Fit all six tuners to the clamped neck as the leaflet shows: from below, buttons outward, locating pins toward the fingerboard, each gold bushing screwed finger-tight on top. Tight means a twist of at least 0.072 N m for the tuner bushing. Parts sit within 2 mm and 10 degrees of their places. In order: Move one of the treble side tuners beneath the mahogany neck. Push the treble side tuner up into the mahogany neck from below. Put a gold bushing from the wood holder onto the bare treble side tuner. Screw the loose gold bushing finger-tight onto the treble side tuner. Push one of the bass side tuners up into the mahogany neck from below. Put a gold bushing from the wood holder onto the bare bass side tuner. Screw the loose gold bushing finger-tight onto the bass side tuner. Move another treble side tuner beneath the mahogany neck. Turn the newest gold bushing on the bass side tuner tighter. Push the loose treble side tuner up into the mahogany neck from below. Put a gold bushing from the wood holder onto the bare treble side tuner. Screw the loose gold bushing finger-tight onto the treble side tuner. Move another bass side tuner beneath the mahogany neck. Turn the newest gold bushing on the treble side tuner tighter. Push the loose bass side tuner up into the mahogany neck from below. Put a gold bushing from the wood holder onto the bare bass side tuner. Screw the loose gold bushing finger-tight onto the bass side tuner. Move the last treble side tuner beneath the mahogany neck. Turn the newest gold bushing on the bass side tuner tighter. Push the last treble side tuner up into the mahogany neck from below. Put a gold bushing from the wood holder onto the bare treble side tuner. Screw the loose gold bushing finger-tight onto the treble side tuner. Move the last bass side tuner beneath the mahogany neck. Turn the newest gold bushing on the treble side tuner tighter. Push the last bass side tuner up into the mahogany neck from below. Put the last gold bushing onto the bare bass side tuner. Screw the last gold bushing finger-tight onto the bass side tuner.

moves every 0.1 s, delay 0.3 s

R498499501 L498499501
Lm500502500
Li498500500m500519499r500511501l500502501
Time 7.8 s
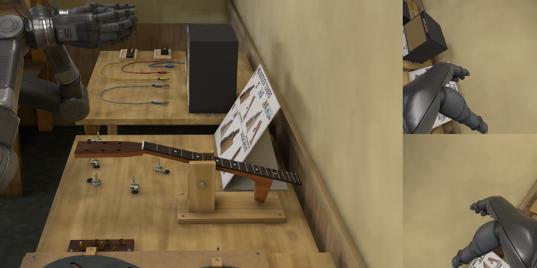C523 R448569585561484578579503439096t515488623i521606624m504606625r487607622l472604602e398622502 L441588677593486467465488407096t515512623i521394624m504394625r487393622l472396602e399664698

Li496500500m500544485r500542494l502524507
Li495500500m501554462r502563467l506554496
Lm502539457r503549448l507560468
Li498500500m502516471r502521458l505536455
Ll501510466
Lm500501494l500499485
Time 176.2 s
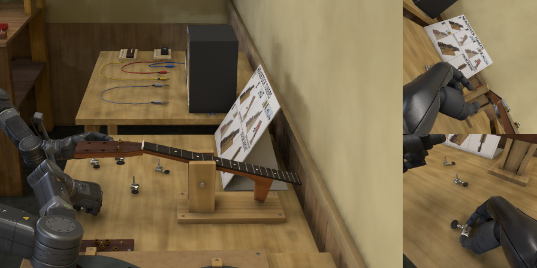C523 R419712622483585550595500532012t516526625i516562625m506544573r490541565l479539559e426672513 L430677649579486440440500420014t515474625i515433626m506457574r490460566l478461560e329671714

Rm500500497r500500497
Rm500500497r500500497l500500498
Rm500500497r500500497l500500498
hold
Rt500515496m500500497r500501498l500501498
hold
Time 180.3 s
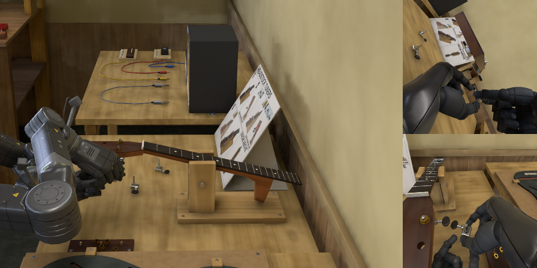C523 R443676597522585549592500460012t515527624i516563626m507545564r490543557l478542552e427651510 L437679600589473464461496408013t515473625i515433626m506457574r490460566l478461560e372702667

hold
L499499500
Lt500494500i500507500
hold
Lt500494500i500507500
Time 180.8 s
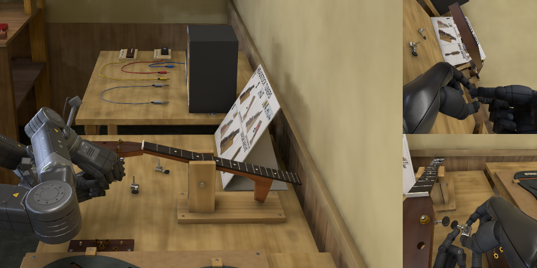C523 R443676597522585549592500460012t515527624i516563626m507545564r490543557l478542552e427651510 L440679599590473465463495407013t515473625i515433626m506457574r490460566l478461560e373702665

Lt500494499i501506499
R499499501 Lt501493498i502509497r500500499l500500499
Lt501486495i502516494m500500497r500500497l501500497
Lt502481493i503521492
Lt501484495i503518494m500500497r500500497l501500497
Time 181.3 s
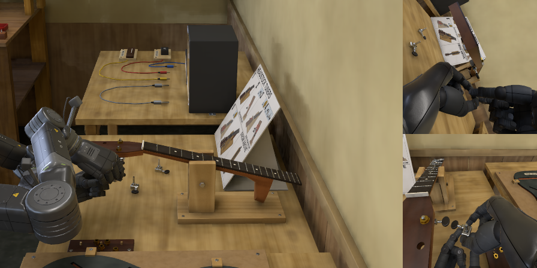C523 R443676597522585549592500460012t515527624i516563626m507545564r490543557l478542552e427651510 L440679599590473465463495407005t515468625i515438626m506457574r490460566l478461560e373702665

Lt501491497i502512496m500500497r500500497
Lt501493498i502510497m500500497r500500497l500500498
Lm500500497r500500497l500500498
Rt502506499m500500501r500499501l500499501 Lm500500497r500500497l500499498
Lm500500497l500499498
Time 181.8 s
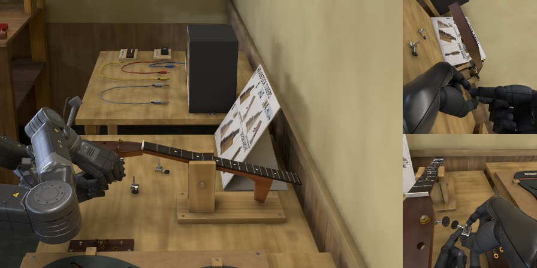C523 R443676597522585549592500460012t516527624i516563626m507545564r490543557l478542552e427651510 L440679599590473465463495407004t515467624i515439626m506456570r490460562l479461556e373702665

hold
Rt501503499i500497499 Lt500491497i501511496m500500497r500499498l500499498
Rt499500500i500501500r500501499l500501499 Lt501489497i502513496
Rt500499500m500500499 Lt501491497i502511496m500499498
Rt500499500i500502500 Lt500492498i501510497r499499499l500499499
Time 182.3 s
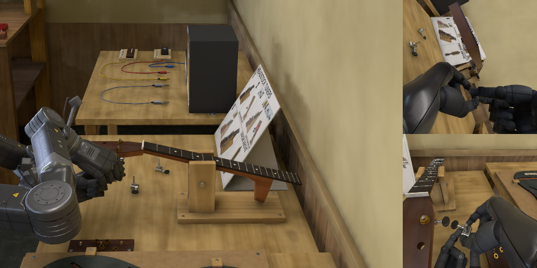C523 R443676597522585549592500460012t516527624i515563626m507545565r490542558l478541553e427651510 L440679599590473465463495407005t515467624i516439626m507456565r490460558l478459552e373702665

Rt500498500i500502500 Li501510497
Rt500497500i500503500 Lr499498499
Rt500495500i500507500m500500502r500498503l500500501
Rt500497500m500497504r500499503l501497503
R498498500t500499500m499500506r500497504l501498503
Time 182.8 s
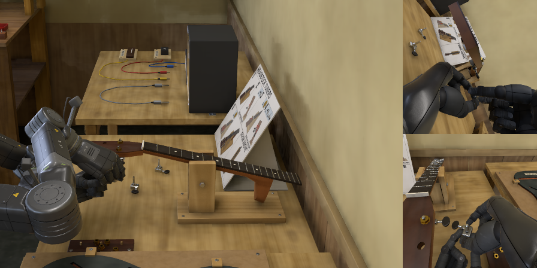C523 R443676597522585549592500460016t515525624i515566626m507545564r490543557l478542552e427651510 L440679599590473465463495407006t515468624i515439626m507455563r490458556l478458551e373702665

R498495499t500501500i500501500m499500506r500498504
R497490497m500501506l500500502
R497484495m500500502r500500502e498489496
R496479493m500500502r500500502l500500502e496479493
R495475492e495475491
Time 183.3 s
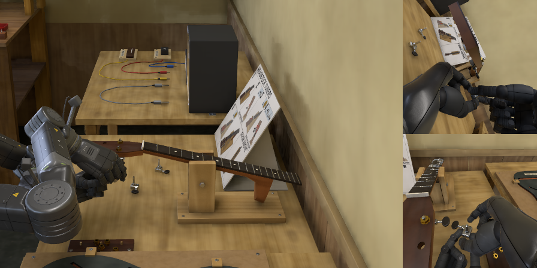C523 R442675597522585549592500460021t515522624i515572626m506544571r490539563l478540555e427651510 L440679599590473465463495407006t515468624i516439626m507455563r490457556l478458551e373702665

R494475492l501500502e495478491
R495477493m500500501r500501501e493476492
R497483495r500501501e494481493
R498490497l500500501e496489497
Re499498500 Lt501491497
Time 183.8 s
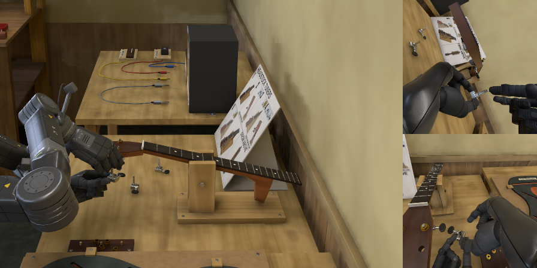C523 R441665593522585549592500460021t515522624i515572626m506544574r490539565l479539558e425642506 L440679599590473465463495407006t515468624i516439626m507455563r490457556l478458551e373703665

hold
hold
hold
Rt499496501i499504501
Rt499486502i499515501
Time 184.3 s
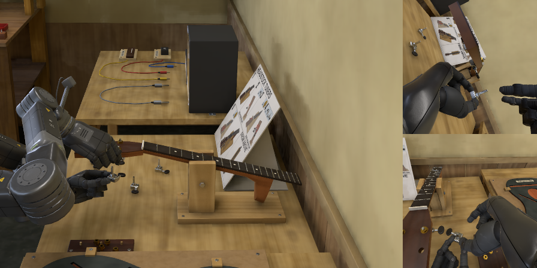C523 R440662592522585549592500460021t515522624i515572626m506543574r490540566l479539559e423637504 L440679599590473465463495407005t515468624i516439626m507455563r490457556l478458551e373702665

Rt500475500i500525499
Rt500472498i500524498
Rt501480497i501518497
Rt500490498
Ri500503499
hold
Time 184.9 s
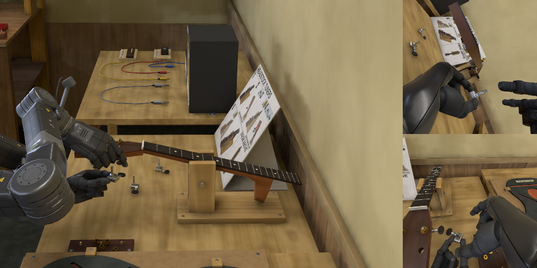C523 R440662592522585549592500460057t515498625i515597626m506544574r490540566l479539559e423637504 L440679599590473465463495407005t515468624i516439626m507455563r490457556l478458551e373702665

Rt500502501i500497501 L499499501
R499501500499497500500t500507501i500492501 L497500505500497500500
R499504499498493501500t500512501i500488501 L495502511500494500500e494508500
R499509496497488501500t500513501i500490500 L491505520501489500500e485519498
R498513494495482502500i500494498 L489508529502484500500t502491498e476528496
R498517493494477502500i500492490 L486509537502480500500e469534493
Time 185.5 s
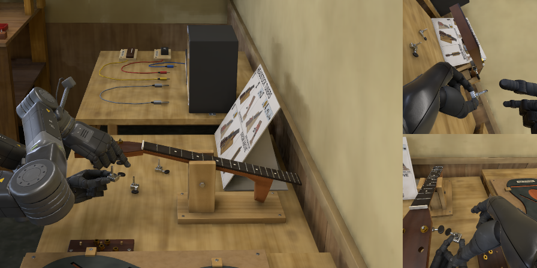C523 R440662592520585548592500462064t515492624i515598626m506544574r490540566l479539559e423637504 L439679600591473467465495407005t515468624i516439626m507455563r490457556l478458551e373702665

R498519493492473501500t500501497i501488482 L485508542502477500500t502490497i502512496e466534490
R498521493492472500500t500505493i501490485 L485504541502478500500t501488497i502513496e468530489
R498522493492471500500t500510485i501491492 L487499537502480500500t501486496i502515495e473523488
R498522493492471499500t500510484i501490498 L491495527501486500500t502484495i503517494e482515490
R497521493492471498500t501510489i501489500 L494495517501491500500t501482494i503519493e490509493
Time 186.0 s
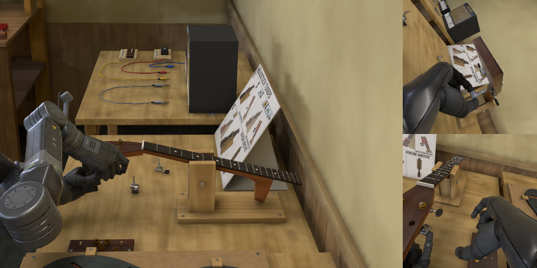C523 R439670589502590543600500496041t515505624i516579612m506544574r490540566l479539559e420643493 L434683617596474494493498400005t516468624i516440626m507455563r490457556l478458551e361715663

R497521493492471497500t501510495i500495500 L497496508t501484495i503517494e496504496
R497522494493471497500t501510499i500497500 L498498504t501490497i502511496m500500499
R497522494493471496500t500503500 Lt501492498i502510497
R496522493493471495500t500499499i501496498m500500499r500500499l500500499
R496521493494471494500t500499500i500499500m499500500r499500500l500499500
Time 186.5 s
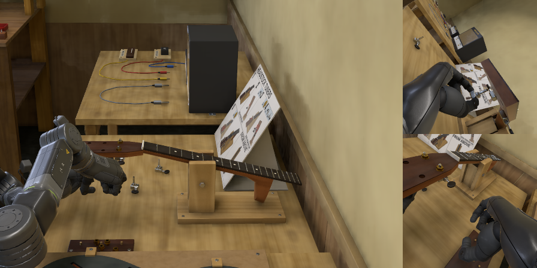C523 R438683584486596526588500548017t517523607i517566608m506544574r490540566l479539559e414651482 L431682627596475511511500401005t516467624i516440626m507455563r490457556l478458551e353722659

R495522493494471494500t501504500m500500501r500500501
R495522493495471493500m500500501r500500501l500500501e497506497
R495522493496471493500t500502500
R495521493497472492500t500502499i501497499m500500499r500500499l501500499
R495522492497472492500t500502500i500500499m500501500l501500500
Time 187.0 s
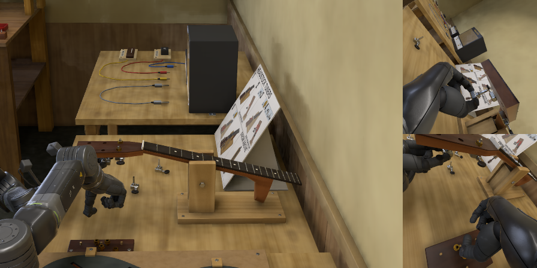C523 R437693580486598510559500580013t517526607i518565608m506543574r490540566l478539559e413655480 L431682627596475511511500401005t516468624i516440626m507455562r490457556l478458551e353722659

R495519493497474492500i500501500
R496517494498477494500
R496512496499483495500
R498507498500489497500m500499500
R498502499500495498500
